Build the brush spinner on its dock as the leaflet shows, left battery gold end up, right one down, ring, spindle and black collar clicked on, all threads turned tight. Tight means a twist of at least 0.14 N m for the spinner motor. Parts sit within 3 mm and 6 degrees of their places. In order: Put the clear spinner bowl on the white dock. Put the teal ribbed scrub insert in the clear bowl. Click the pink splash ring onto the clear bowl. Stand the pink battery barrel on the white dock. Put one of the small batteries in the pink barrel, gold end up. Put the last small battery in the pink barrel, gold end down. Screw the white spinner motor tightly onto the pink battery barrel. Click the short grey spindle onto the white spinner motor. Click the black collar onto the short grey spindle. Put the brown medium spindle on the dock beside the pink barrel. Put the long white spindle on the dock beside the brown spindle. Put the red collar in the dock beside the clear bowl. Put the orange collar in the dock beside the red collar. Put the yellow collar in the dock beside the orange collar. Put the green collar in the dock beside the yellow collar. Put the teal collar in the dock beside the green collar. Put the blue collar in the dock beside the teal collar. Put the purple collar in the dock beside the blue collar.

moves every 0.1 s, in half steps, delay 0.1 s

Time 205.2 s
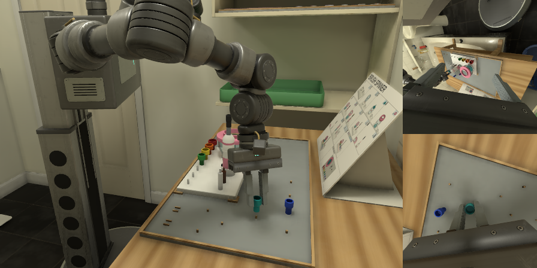C520 R530594400506597475402500478021e482500387 L488529551493580441553553566110e458431561

R478404536500506500500e488424513
R461414562500506500500e496414527
R449430581499508503500e503420537
R437450598499508503500e512422550
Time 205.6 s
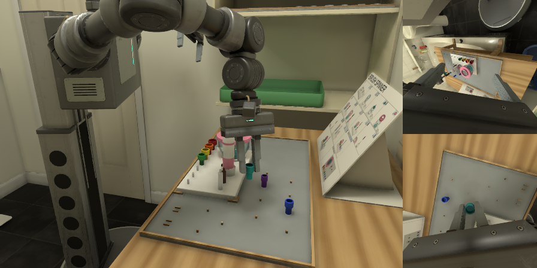C520 R523577411505597475402501483021e480485391 L488529551493580441553553566110e458431561

R432466605501508502500e518432558
R428482612501508502500
R427496613501510502500
R427510614501510502500
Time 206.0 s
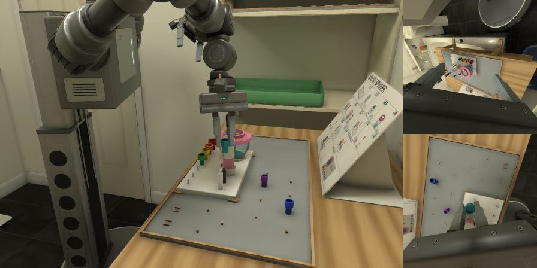C520 R510572431504596474401501488021e485474403 L488529551493580441553553566110e457431561

R430522611501508502500
R437538598501506502500e560506593
R448552580501506502500
R466560553501506502500
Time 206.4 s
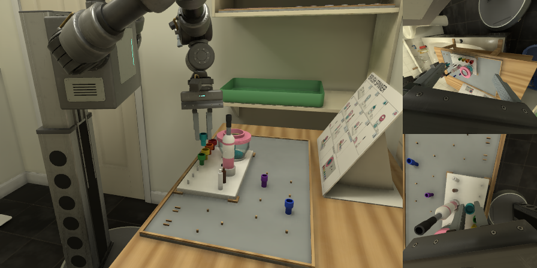C520 R498578450502596473400501493021e496475420 L488529551493580441553553566110e457431561

R481562530
R492552511503502501500
R496540502
R498524501
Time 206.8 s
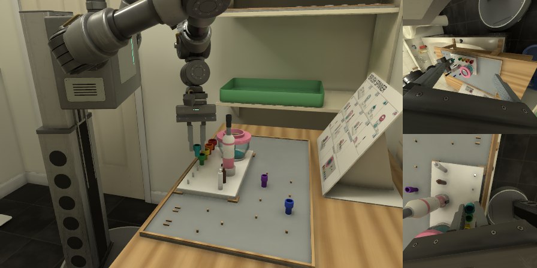C520 R495589454501597474400500495021e502484425 L488529551493580441553553566110e457431561

R498514501
R501506502
hold
hold
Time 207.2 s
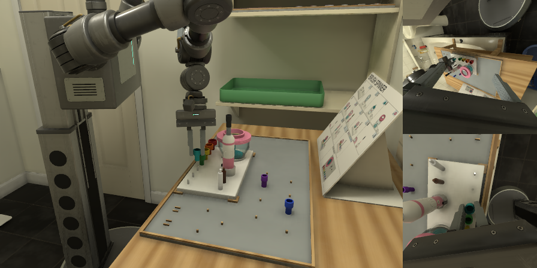C520 R495591454501597474400500495021e503486425 L488529551493580441553553566110e457431561

hold
hold
R498508501
R498516501
R500520500
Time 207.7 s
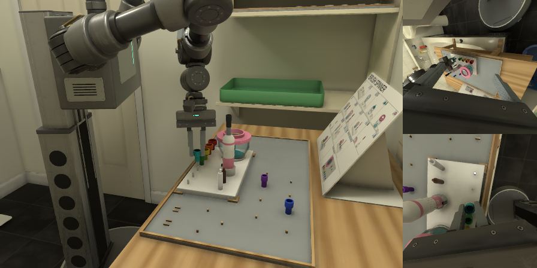C520 R495592454501597474400500495021e504488426 L488529551493580441553553566110e457431561

R502518499
R500516500
R498516501
hold
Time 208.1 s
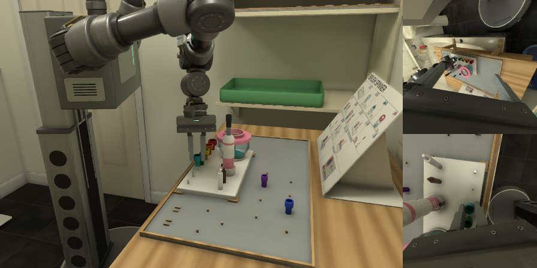C520 R495596454501597474400500495021e505491426 L488529551493580441553553566110e457431561

hold
hold
R500504500
R500510500
R498514501
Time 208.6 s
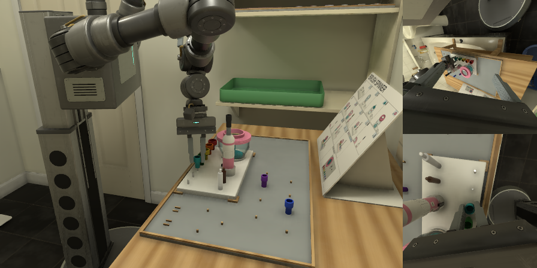C520 R495597454501597474400500495021e505492426 L488529551493580441553553566110e457431561

R498512501
R498508501
R498504501500502500510
R498500501500502500507
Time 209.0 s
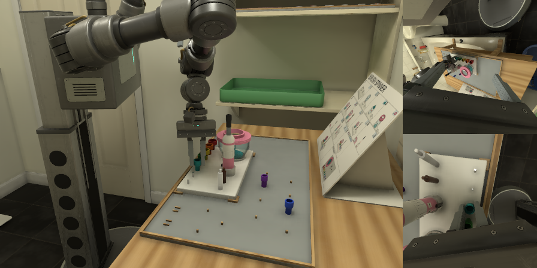C520 R495599454502597474400500495021e506494427 L488529551493580441553553566110e457431561

hold
hold
hold
hold
